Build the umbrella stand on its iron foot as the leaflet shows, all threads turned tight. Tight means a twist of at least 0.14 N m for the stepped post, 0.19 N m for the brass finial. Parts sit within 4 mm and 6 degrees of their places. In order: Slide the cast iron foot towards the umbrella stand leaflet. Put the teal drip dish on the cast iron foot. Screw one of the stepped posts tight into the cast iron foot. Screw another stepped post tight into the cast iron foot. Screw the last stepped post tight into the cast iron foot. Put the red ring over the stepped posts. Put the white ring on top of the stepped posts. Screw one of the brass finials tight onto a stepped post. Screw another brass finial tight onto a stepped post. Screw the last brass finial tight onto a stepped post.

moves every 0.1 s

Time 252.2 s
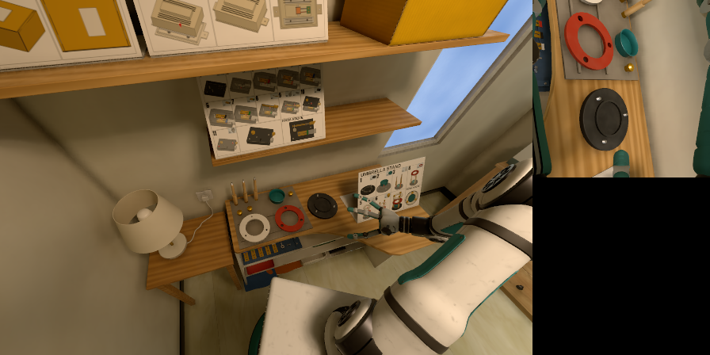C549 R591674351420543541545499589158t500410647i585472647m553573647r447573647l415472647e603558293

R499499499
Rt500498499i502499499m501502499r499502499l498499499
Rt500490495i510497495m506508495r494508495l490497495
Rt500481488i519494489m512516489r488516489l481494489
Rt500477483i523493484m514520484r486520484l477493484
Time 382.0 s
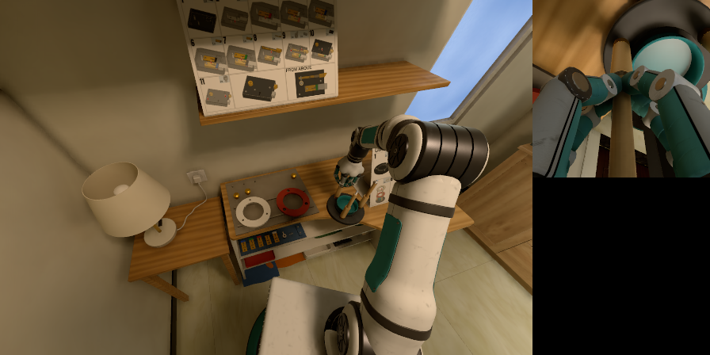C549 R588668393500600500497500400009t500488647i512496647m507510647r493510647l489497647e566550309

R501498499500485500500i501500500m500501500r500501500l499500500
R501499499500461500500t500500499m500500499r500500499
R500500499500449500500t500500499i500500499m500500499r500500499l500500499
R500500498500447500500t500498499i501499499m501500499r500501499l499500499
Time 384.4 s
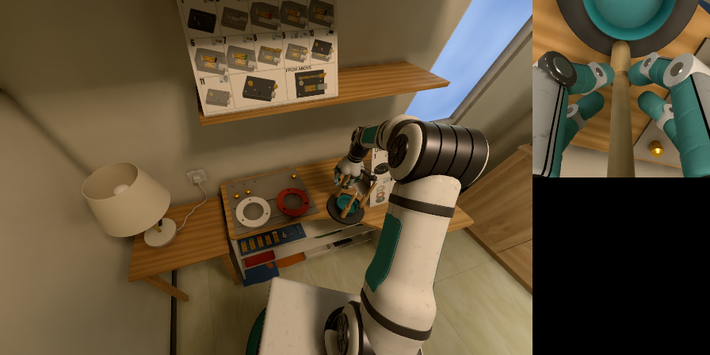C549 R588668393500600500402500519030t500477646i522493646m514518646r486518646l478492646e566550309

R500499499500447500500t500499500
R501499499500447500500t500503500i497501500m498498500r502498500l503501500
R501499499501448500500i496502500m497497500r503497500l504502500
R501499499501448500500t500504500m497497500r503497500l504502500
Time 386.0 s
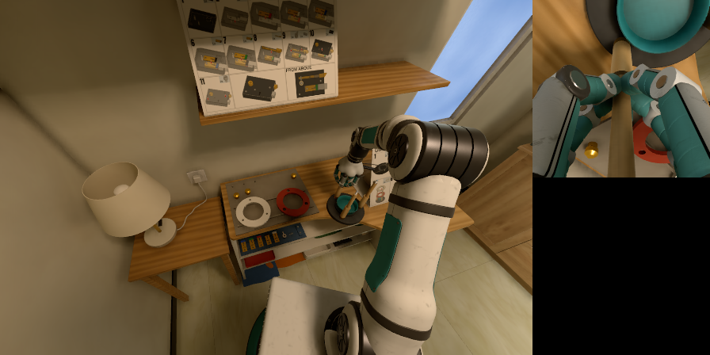C549 R588668393500600500402500481007t500488645i511495646m507509646r494510646l489497646e566550309

R500498499500553500500m476469465r521468466
R500498499500553500500
R500498498500552500500
R500498498500552500500
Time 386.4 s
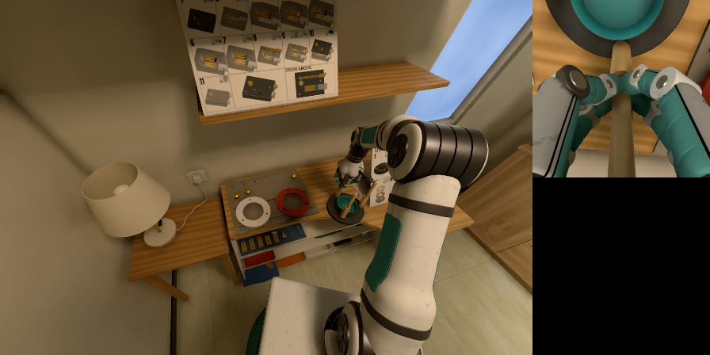C549 R588668393500600500417500556007t500488645i511495646m507509646r494510646l489497646e566550309

R500498499500553500500
R500498499500553500500i464514466l537510466
R500498499500553500500
R500498499501553500500
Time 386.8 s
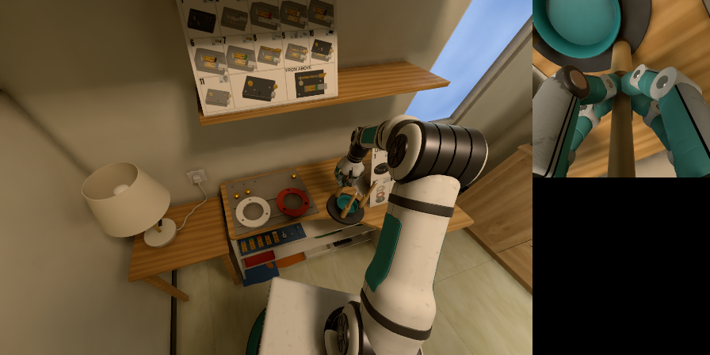C549 R588668393500600500483500599007t500488645i512496646m507509646r494510646l489497646e566551309

R500498499501552500500
R500498499500552500500
R500498499500553501500
R500498499500553500500
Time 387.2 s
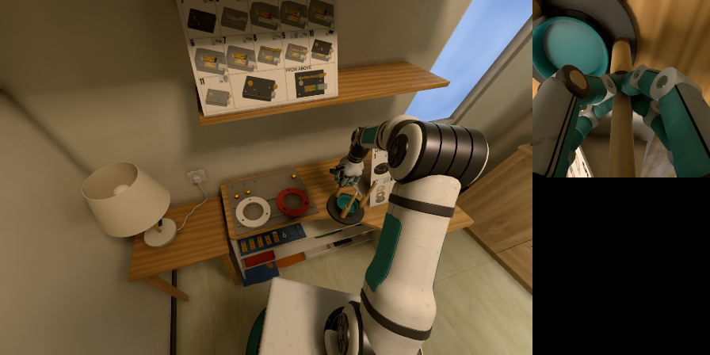C549 R588668392500600500558500581007t500488645i512496646m507509646r494510646l489497646e566551309

R500498499500553500500m475470465r520468466l537509466
R500498499500553500500
R500497499501553500500
R500497499501552500500
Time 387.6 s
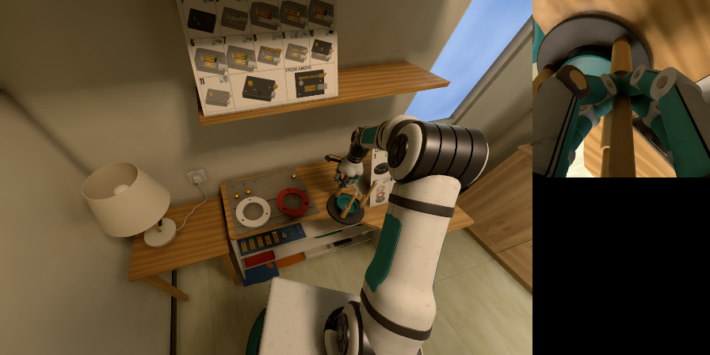C549 R588668392500600500599500515007t500488645i512496646m507509646r494509646l489497646e566550309

R500497499500552500500
R500497499500553500500
R500497499500553500500
R500497499501553500500
